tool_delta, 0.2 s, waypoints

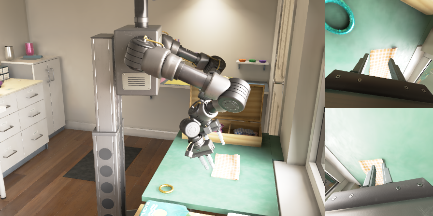R 214 689 1293, 46 89 3, -83 42 36, 18. L 283 684 1520, 44 88 -18, 83 -47 -29, 56. Base. Camera 742, 0 31 95, 100 -1 0

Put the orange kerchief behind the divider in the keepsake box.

R501498494494491514500 L496504496504500506519 B500500500
